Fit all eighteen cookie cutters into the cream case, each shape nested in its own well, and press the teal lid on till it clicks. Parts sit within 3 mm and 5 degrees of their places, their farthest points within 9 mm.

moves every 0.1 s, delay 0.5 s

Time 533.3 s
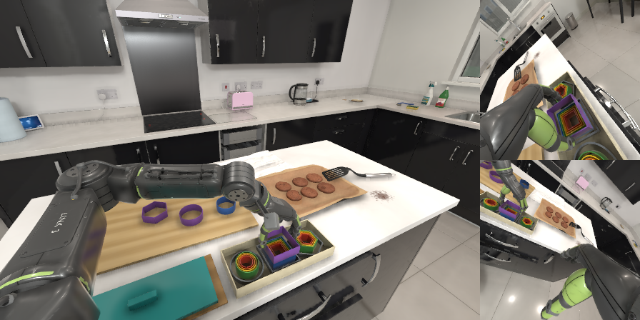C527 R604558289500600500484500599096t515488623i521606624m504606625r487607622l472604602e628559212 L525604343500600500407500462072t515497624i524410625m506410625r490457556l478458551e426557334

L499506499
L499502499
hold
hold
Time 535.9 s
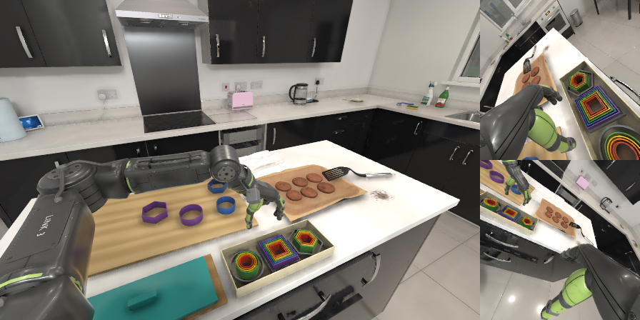C527 R604558289500600500484500599096t515488623i521606624m504606625r487607622l472604602e628559212 L514600361500600500410500457075t515497624i524407625m506407625r490460566l479461559e418556330

L472499541501495500500
Re500500502 L472499541501496500500e509499505
L473499541500496500500e514498507
L474500540500495500500e517500508
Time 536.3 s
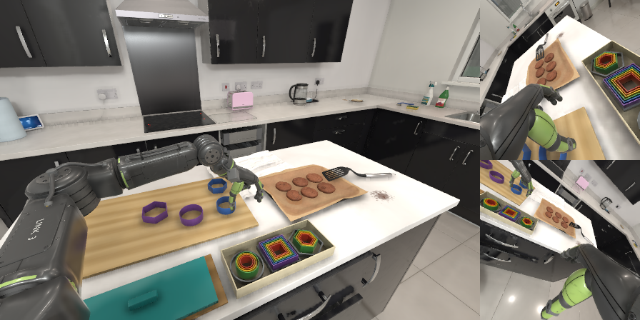C527 R604558289500600500484500599096t515488623i521606624m504606625r487607622l472604602e628559211 L502600380500600500413500450077t515499624i524407626m506407625r490460566l479461560e417557329

L474503538501495500500
L478507532501496500500
L484510524500497500500
L490510514
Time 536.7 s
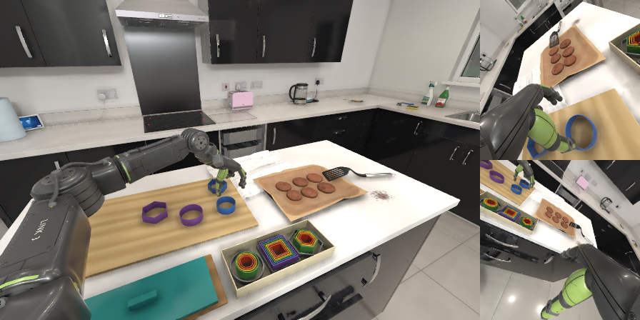C527 R604558289500600500484500599096t515488623i521606624m504606625r487607622l472604602e629559212 L490600399500600500417500444077t515499624i524407626m506407625r490460566l479461560e421557331

L495507505501499500500
L499503500
hold
L500499498
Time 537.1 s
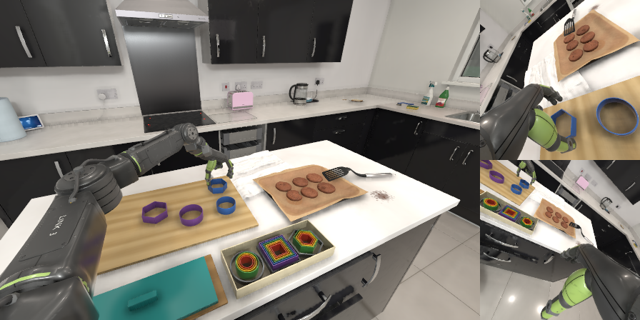C528 R604558289500600500484500599096t515488623i521606624m504606625r487607622l472604602e629559211 L480603415500600499421500439077t515499624i524407626m506407625r490460566l479461560e429559334

hold
L500499499
hold
L501500499500500501500
